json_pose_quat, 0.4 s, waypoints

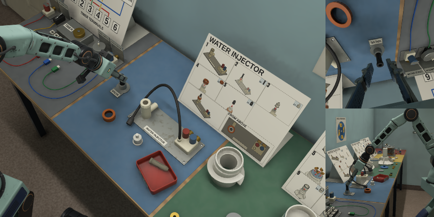R 619 -172 98, 51 -14 -85, 29 96 1, 43. Base. Camera -175 -672 1149, 55 21 -81, 37 -93 0
{"arm": {"position": [0.619, -0.172, 0.098], "rotation": [0.272, 0.142, 0.951, -0.035], "gripper": 0.043}, "base": [0.000, 0.000, 0.000]}

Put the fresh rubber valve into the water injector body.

{"arm": {"position": [0.627, -0.174, 0.086], "rotation": [0.273, 0.139, 0.951, -0.035]}}
